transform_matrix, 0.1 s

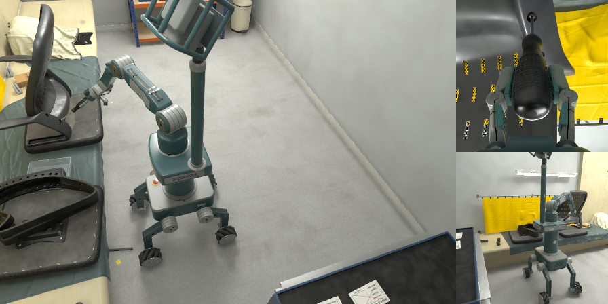R 455 -551 334, 80 -1 -60, 3 100 2, 31. Base. Camera 192 1013 1569, -28 -59 -75, -94 33 9
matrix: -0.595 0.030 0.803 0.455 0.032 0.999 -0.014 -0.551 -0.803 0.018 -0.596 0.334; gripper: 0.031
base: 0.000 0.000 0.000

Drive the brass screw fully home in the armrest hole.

matrix: -0.586 0.099 0.804 0.461 0.151 0.989 -0.012 -0.552 -0.796 0.114 -0.595 0.330; gripper: 0.000
